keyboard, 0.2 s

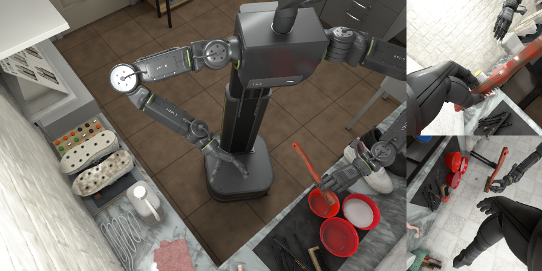R 92 945 355, 10 42 -90, 99 0 11, 81, tips 13 -19 99, 18 97 99, 4 98 100, -10 98 98, -23 94 81. L 418 935 330, -38 91 -19, 81 42 41, 14, tips 14 -26 105, 19 -52 106, 5 -53 105, -9 -36 47, -18 -35 43. Base. Camera 1271, 0 87 49, 100 0 0

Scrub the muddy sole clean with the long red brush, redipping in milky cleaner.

R> a2 L> a1 x14
